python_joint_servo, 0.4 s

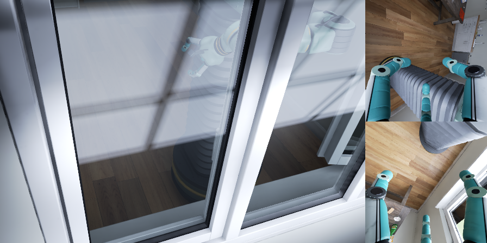R joints 116 10 -82 99 -103 120 142, 383 28 1290, 0 0 -100, 0 100 0, 142, tips 0 -82 147, 71 41 147, -71 41 147. L joints -23 91 21 110 -67 70 -62, 403 345 1147, 23 -71 -66, 55 -47 70, 74, tips 0 47 147, 38 -22 147, -38 -22 147. Torso joints 487. Camera 858 1280 1722, -33 -70 -63, -93 36 8
right.servo_j([2.031, 0.172, -1.429, 1.730, -1.804, 2.101, 2.476])
right.gripper.move(0.142)
right.move_thumb(0.000, -0.082, 0.147)
right.move_index(0.071, 0.041, 0.147)
right.move_middle(-0.071, 0.041, 0.147)
left.servo_j([-0.404, 1.596, 0.359, 1.927, -1.163, 1.224, -1.074])
left.gripper.move(0.074)
left.move_thumb(0.000, 0.047, 0.147)
left.move_index(0.038, -0.022, 0.147)
left.move_middle(-0.038, -0.022, 0.147)
torso.move(0.487)

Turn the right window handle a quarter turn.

right.servo_j([2.030, 0.173, -1.430, 1.730, -1.804, 2.101, 2.475])
left.servo_j([-0.445, 1.324, 0.344, 1.919, -1.049, 0.990, -0.965])
left.gripper.move(0.062)
left.move_thumb(0.000, 0.043, 0.146)
left.move_index(0.038, -0.022, 0.146)
left.move_middle(-0.037, -0.022, 0.146)
